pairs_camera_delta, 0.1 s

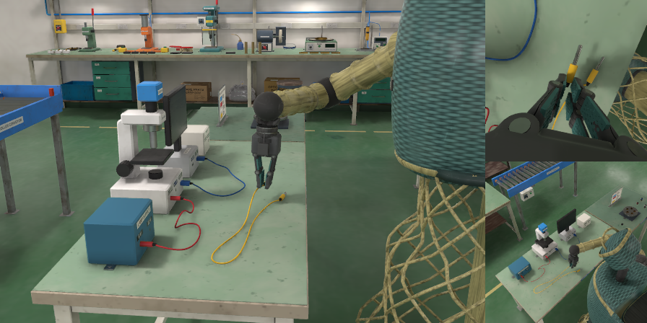R 67 59 1550, -3 96 29, 97 10 -24, 11. Base. Camera 598, -1 -95 -31

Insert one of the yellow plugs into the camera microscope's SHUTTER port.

position x=-23 y=-17 z=-6 rotation rx=+1.4 ry=-15.1 rz=+1.1 grip=-11 | base forward=+0 left=+0 turn_left=+0.0
